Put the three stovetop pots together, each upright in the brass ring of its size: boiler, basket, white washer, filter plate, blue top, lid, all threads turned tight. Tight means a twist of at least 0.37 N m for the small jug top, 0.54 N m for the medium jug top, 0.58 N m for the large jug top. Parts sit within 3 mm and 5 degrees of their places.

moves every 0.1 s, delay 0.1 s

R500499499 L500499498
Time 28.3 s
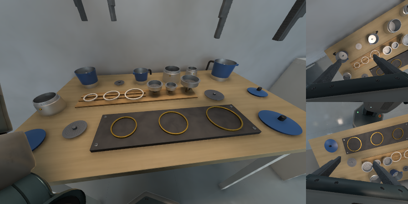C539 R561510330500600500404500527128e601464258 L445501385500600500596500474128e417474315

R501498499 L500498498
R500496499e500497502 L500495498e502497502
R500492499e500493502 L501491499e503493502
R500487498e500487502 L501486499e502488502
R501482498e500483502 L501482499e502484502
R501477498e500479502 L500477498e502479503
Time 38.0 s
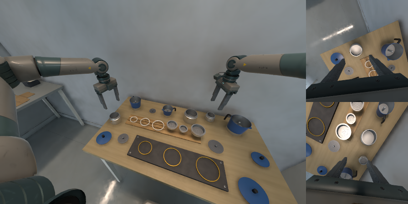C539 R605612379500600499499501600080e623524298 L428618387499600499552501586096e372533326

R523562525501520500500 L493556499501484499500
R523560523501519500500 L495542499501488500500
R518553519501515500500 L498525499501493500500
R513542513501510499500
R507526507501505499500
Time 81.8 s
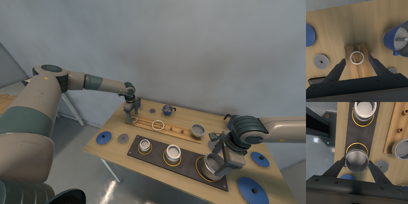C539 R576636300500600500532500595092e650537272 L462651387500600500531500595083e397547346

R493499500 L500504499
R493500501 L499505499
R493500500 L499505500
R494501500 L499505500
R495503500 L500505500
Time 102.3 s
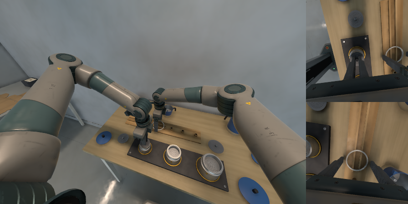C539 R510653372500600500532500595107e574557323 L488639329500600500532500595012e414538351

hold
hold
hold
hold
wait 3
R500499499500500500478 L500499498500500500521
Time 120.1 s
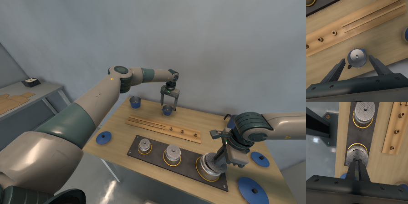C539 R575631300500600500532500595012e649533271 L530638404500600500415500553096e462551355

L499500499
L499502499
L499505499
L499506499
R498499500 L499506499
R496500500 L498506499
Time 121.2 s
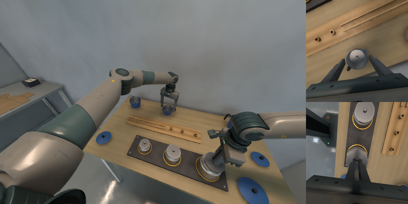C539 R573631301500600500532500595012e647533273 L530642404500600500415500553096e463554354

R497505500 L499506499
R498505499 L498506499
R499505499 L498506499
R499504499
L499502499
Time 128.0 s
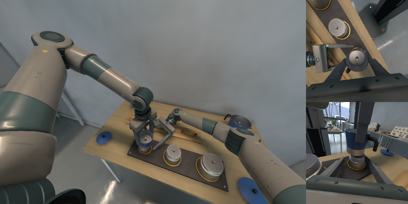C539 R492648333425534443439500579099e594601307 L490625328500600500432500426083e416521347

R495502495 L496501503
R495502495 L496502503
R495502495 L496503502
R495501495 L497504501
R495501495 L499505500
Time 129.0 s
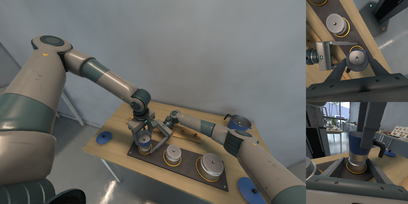C539 R488650329426534443439500579099e593603307 L488628330500600501433501426083e414524347

L500497498
hold
hold
R501499498
hold
hold
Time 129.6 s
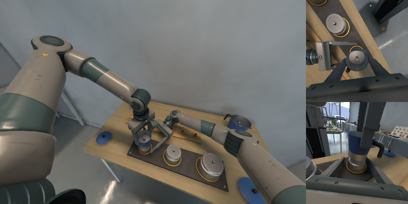C539 R488649330425534443439500579099e593603307 L487628330500600500433500426083e413524347

L501495499
L501492498
L501489498
L501489498
L502490497
R500499499 L504493496
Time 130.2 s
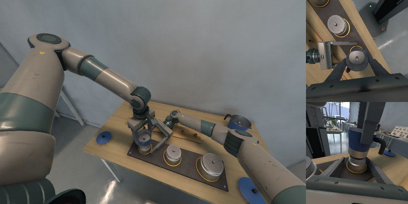C539 R488649330425534443439500579099e593603307 L488625329500600500433500426083e413522347

L506496494
L508498492
L509498491
L509498491
L508499492
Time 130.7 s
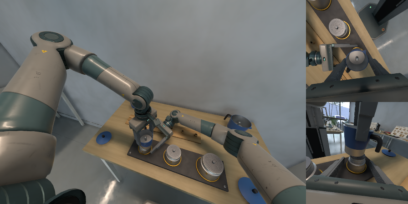C539 R488649330425534443439500579099e593603307 L490624327500600500433500426083e416521347

L507499493
L505499495
hold
hold
hold
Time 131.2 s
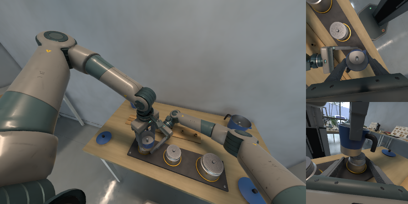C539 R488649330425534443439500579099e593603307 L492624325500600500433500426083e419521348

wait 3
L500499499
R499500497 L498500500
R497500496 L497500502501500501500
R496501495 L496501503
R495501495 L495501504501500502500e502498499
R496501495 L495501504
R496501496 L495501504501500502500
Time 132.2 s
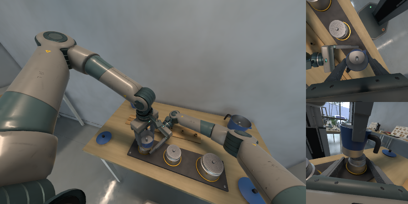C539 R487650329425534443439500579099e593603307 L491624327499600501433500426083e418521348

L496500503
L495501503502500502500
L495501503
L496502503
L497503502501500501500
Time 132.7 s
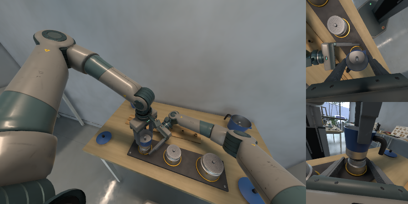C539 R486650328425534443439500579099e592604307 L489625329497600502433500426083e418520347

L498505501
L499505500
L500506499
L500505499
L500506499
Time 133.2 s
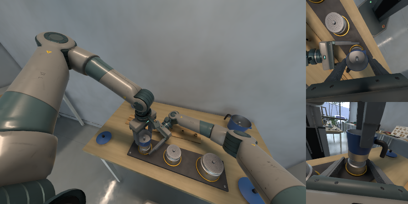C539 R486650328425534443439500579099e592604307 L488627330496600503433499426083e418522348

L500505499
L500506499
L500506499
L501505499
L501503499
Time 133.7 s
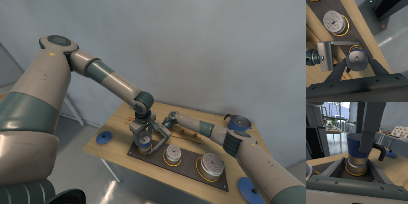C539 R486650328425534443439500579099e592604307 L487630330496600503433500426083e418524349

hold
hold
hold
hold
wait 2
L500500499500500500513
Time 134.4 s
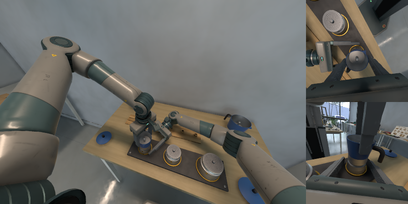C539 R486650328425534443439500579099e592604307 L488631330496600503433499426083e419525349

hold
hold
hold
L501495498499499499500
L502483498498495497500
L502474498497493495500e481486490
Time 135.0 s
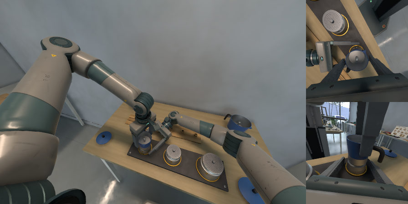C539 R486650328425534443439500579099e592604307 L487631330496600503433499426096e418525349

R500499498 L501477498498497496500e484489492
L501491497498502498500e492497497
L501511498e501511504
L501524498e507517507
L501521499500501500500e506515506
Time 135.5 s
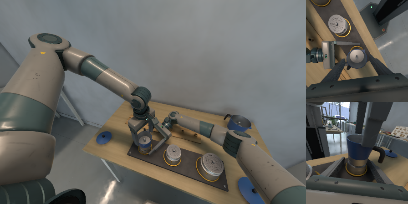C539 R486650328426534443439500579099e592604307 L488627330500600500434500424096e413522347

Le502510504
hold
hold
hold
R501499499500500500460 L500500499500500500460
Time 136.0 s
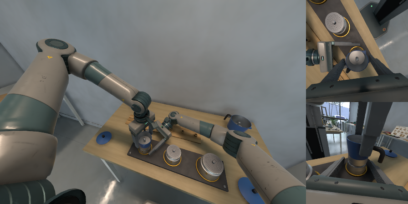C539 R486651328425534443439500579099e592604307 L488631329500600500434500425096e415526348

R501499499500500500460 L500500499500500500460
R501499499501500500460 L500499499500500500460
R501499499501500500490 L500499499501500500490
R501499499501500500490 L500499499500500500490
R501499499500500500490 L500500499500517500490
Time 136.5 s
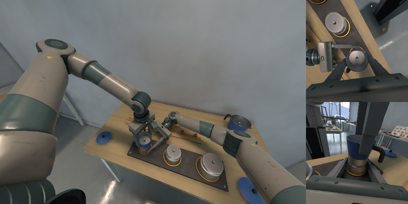C539 R486651328426534443439500579074e592604307 L488631329501600500434500425083e414526348

L501500499500540500500e504500500
L501501499501561500500
L501501499501571500500e505497500
L500501499501574500500
L500501499501574500500
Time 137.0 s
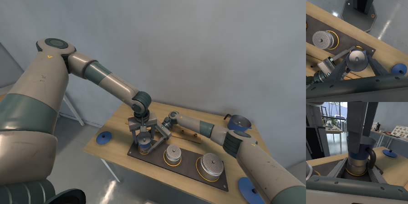C539 R486650328426534443439500579074e592604307 L488631330500600500402500482083e415526348

L500501499500574500500e500500501
L500501499500574500500
L500501499500575500500e502498500
L501501498500575500500
L501501498500575500500e500499501
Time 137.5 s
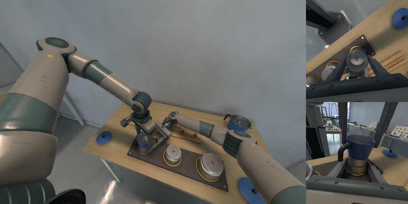C539 R486651328426534443439500579074e592604307 L488631330500600500437500578083e415525348

L501501498500574500500
L500501499500574500500e501499500
L501501498500575500500
L500501498500575500500e501499500
L501501498500575500500
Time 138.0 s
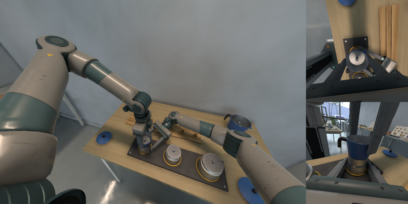C539 R486650328426534443439500579074e592604307 L488631330500600500538500592083e416524348

L500501498500574500500e501499500
L501501498500574500500
L501501498500574500500e502498500
L501501498500575500500
L500501498500575500500
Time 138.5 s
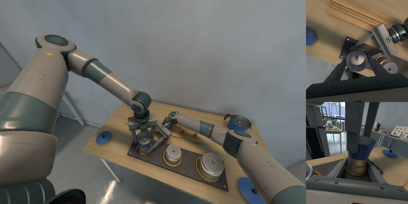C539 R486650328426534443439500579074e592604307 L488631330500600500599500511083e416523348

L500501498500575500500e500502501
L500501498500575500500
L500501498500575500500e503498500
L500501498500574500500
L500501498500573500500
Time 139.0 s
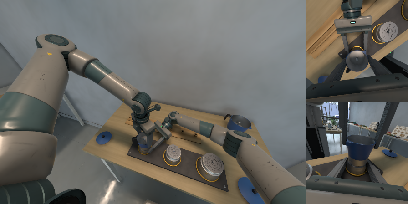C539 R486651328426534443439500579074e592604307 L488632330500600500556500417083e416523348

L500501498500557500500e503500500
L500500499500535500500
hold
hold
hold
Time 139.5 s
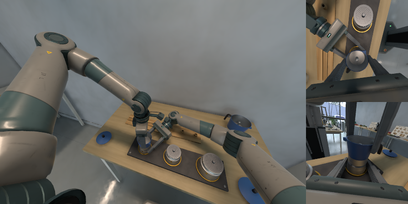C539 R486650328426534443439500579074e592604307 L488631330500600500498500400083e417521348

hold
hold
L500500498500500500513
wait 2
L501500499
L501495499500499500500
L501483499500495500500
